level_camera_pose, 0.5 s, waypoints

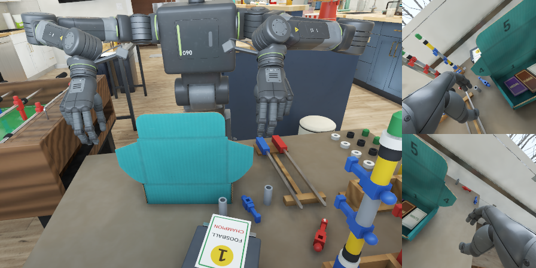R -278 278 536, 7 100 0, -3 1 -100, 52, tips 15 14 125, 24 80 126, 7 81 125, -10 40 67, -22 39 59. L 134 276 529, -6 100 0, 4 0 100, 52, tips 15 -13 124, 24 -80 125, 6 -80 125, -10 -40 66, -21 -39 60. Base. Camera 450, -3 48 87, 100 5 0
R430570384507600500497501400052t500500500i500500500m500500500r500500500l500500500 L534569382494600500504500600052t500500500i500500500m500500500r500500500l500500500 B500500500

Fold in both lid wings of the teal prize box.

R436563372535593506498508400024t500511500i500488500m500487500r499500500l500500501 L532563373465593510508492599032t500492500i500511500m501510500
